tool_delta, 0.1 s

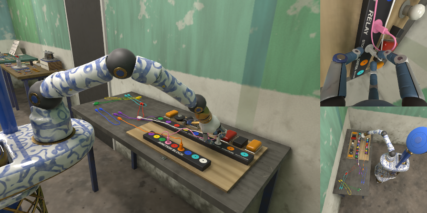R 268 477 837, 49 78 38, 66 -62 42, 34, tips 0 -36 151, 17 10 147, -17 10 147. Base. Camera 558, 0 37 93, 100 -1 0

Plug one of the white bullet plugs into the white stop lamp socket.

R508513462505503507494t500513498i500500500m500500500 B500500500
